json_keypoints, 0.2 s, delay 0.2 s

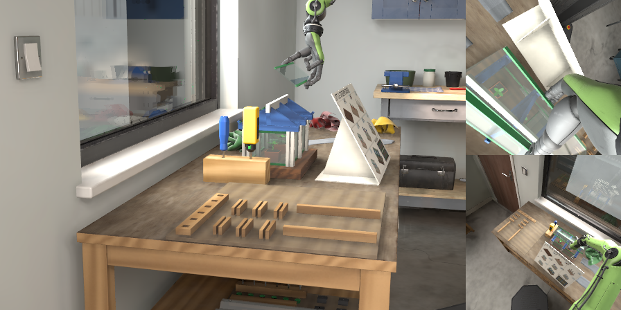R 563 -416 307, 72 -11 -68, -55 51 -67, 88, tips 14 -7 124, 23 99 126, 6 92 126, -10 43 56. Base. Camera 1686 1387 451, -43 -88 -19, -90 44 0
{"arm": {"points": [476.3, -402.8, 389.1, 592.7, -443.5, 343.4, 533.8, -389.0, 271.6], "thumb": [14.1, -7.2, 124.2], "index": [23.4, 99.2, 126.3], "middle": [6.3, 91.7, 125.5], "ring": [-10.1, 42.7, 56.0]}, "base": [0.0, 0.0, 0.000]}

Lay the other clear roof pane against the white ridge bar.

{"arm": {"points": [476.1, -402.9, 349.5, 588.5, -439.6, 298.8, 537.9, -392.5, 237.2], "thumb": [15.0, 13.6, 127.1], "index": [23.2, 93.8, 127.4], "middle": [5.2, 84.6, 125.6], "ring": [-10.0, 41.9, 56.5]}, "base": [-0.1, 0.0, 0.000]}
